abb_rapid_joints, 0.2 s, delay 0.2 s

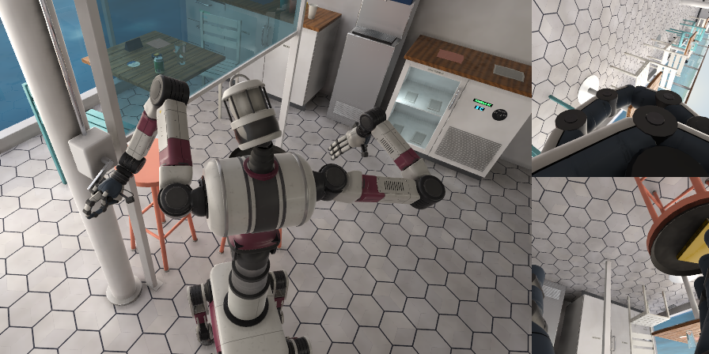R joints 117 108 88 131 -89 -93 -67, 349 -478 1110, 34 0 -94, 0 100 0, 126, tips 0 -75 145, 23 74 147, 0 74 147, -23 74 147. L joints 127 -5 -31 126 -46 -39 -22, 237 534 1019, -57 64 -51, -38 34 86, 0, tips 0 17 139, 23 40 40, 0 8 143, -23 39 43. Torso joints 256. Camera -658 241 2005, 69 -25 -68, -25 -96 10
T_ROB_R: MoveAbsJ [116.5,107.6,88.5,130.9,-89.1,-93.1,-66.8], vmax, fine, tool0;
T_ROB_R: g_MoveTo 126.1;
T_ROB_R: Set_thumb [0.0,-75.3,145.1];
T_ROB_R: Set_index [23.0,73.7,146.7];
T_ROB_R: Set_middle [0.0,73.7,146.7];
T_ROB_R: Set_ring [-23.0,73.7,146.7];
T_ROB_L: MoveAbsJ [127.2,-4.8,-30.8,125.8,-45.9,-39.3,-22.1], vmax, fine, tool0;
T_ROB_L: g_MoveTo 0.0;
T_ROB_L: Set_thumb [0.0,16.7,139.2];
T_ROB_L: Set_index [23.0,39.5,39.6];
T_ROB_L: Set_middle [0.0,7.6,143.3];
T_ROB_L: Set_ring [-23.0,38.7,43.4];
Set_torso [256.2];

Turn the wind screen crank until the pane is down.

T_ROB_R: MoveAbsJ [116.4,107.8,88.3,130.5,-89.2,-92.9,-67.2], vmax, fine, tool0;
T_ROB_R: Set_index [23.0,73.6,146.8];
T_ROB_R: Set_middle [0.0,73.6,146.8];
T_ROB_R: Set_ring [-23.0,73.6,146.8];
T_ROB_L: MoveAbsJ [148.8,-6.2,-31.9,129.8,-46.1,-47.9,-36.4], vmax, fine, tool0;
T_ROB_L: Set_thumb [0.0,-5.5,131.5];
T_ROB_L: Set_index [23.0,-8.7,18.3];
T_ROB_L: Set_middle [0.0,1.5,22.4];
T_ROB_L: Set_ring [-23.0,-13.8,18.7];
